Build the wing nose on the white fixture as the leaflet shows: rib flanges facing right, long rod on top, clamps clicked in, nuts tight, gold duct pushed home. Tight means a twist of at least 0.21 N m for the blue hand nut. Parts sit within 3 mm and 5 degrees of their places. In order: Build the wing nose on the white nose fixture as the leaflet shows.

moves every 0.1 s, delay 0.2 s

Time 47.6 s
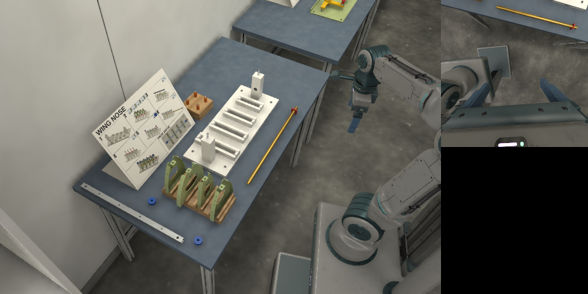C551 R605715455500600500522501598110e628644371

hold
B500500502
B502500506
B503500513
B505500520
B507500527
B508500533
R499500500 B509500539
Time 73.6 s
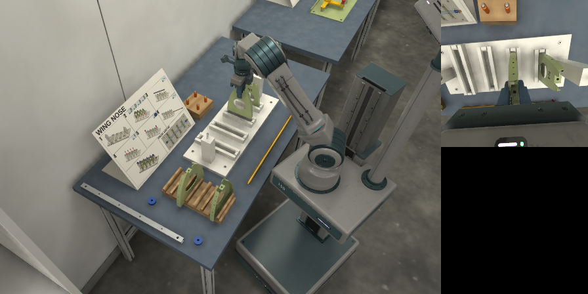C551 R522771541500600499550501587016e532664468

hold
R500506500
R500512500
R500515500
R499514500
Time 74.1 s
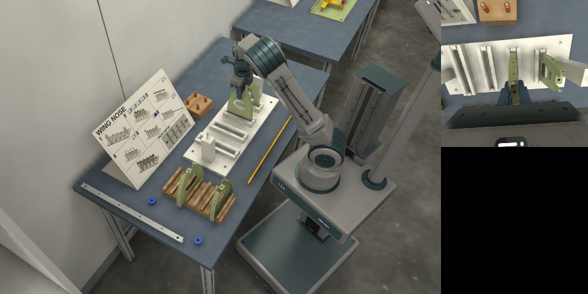C551 R522773541500600499550501587016e532664469

R500513500
R500513500
R500508500
hold
hold
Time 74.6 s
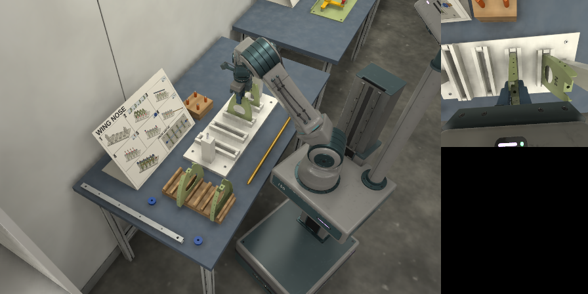C551 R522780541500600499550501587016e530668472

hold
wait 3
R500500500500500500510
R500500500500500500506
hold
hold
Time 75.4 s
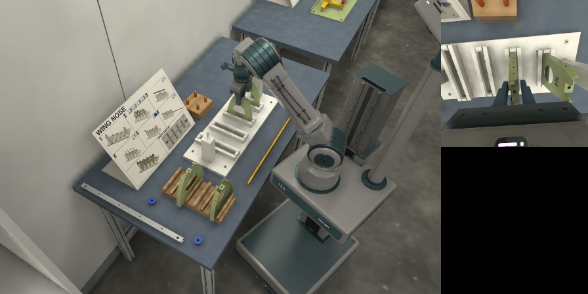C551 R522780541500600499550501587026e529668472

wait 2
R500500500500501500504
hold
R500499500
hold
R500498500
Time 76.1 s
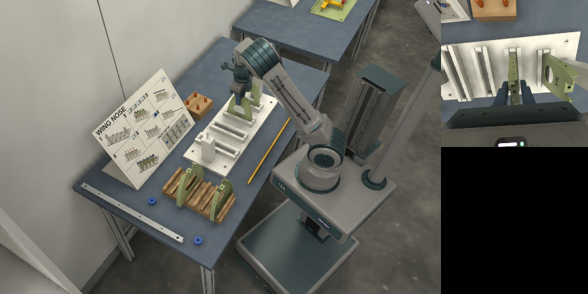C551 R522780541500600499551501586026e529668472

R500494499
R500484499
R501470499
R500462495500502500500
R497465485500506500500
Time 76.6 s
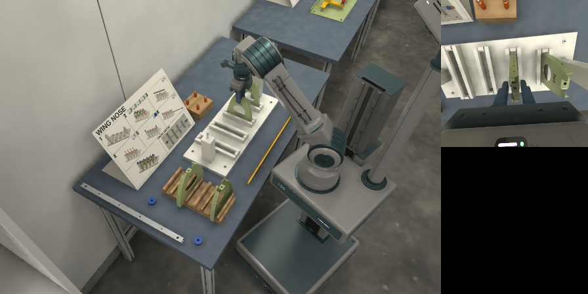C551 R522776541500600499551501586026e530666471

R494475471500511500500
R491488455500517500500
R490496443500522499500e508487455
R488500437500525499500e509489451
R487500434499526500508e513490451
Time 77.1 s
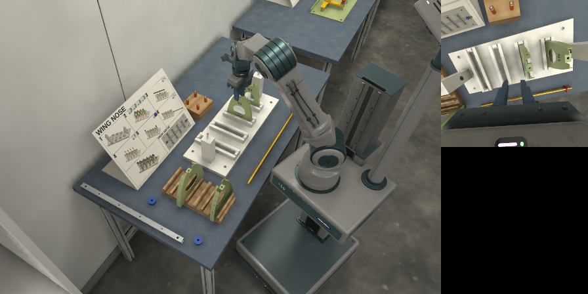C551 R519762526500600500567501574026e538657457

R488500434499526500500
R488500434500526500500
R487500434500526500500
R487500434500526500500e517502450
R488500434499526500500e515507447
